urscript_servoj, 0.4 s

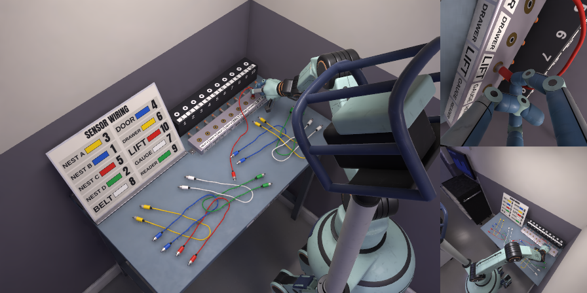R joints 33 44 99 115 37 -138, 611 -265 68, 80 8 -60, 60 -2 80, 13, tips 0 28 100, 9 -1 141, -3 5 140. Torso joints 287. Base. Camera -89 673 1240, 41 -43 -80, -72 -70 0
servoj([0.5763, 0.7662, 1.7352, 2.0092, 0.6390, -2.4014])
rq_move(232)
set_thumb([0.000, 0.028, 0.100])
set_index([0.009, -0.001, 0.141])
set_middle([-0.003, 0.005, 0.140])
set_torso([0.287])
set_base([0.000, 0.000, 0.0000])

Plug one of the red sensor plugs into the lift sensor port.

servoj([0.5710, 0.7448, 1.7289, 1.9658, 0.6144, -2.3485])
rq_move(223)
set_thumb([0.000, 0.028, 0.102])
set_index([-0.008, -0.010, 0.129])
set_middle([0.008, -0.005, 0.132])
